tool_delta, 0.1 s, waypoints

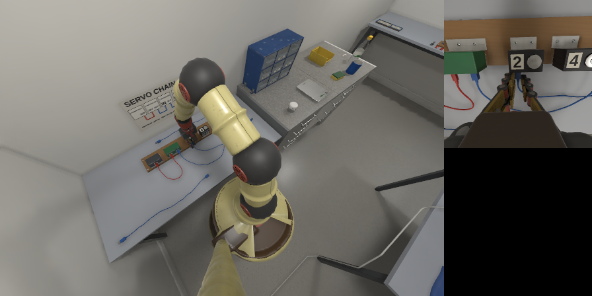R -194 860 495, 0 100 0, 79 0 61, 15. Base. Camera 1728, 0 88 47, 100 0 0

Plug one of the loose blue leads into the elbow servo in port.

R500500500499500500516 B500499500
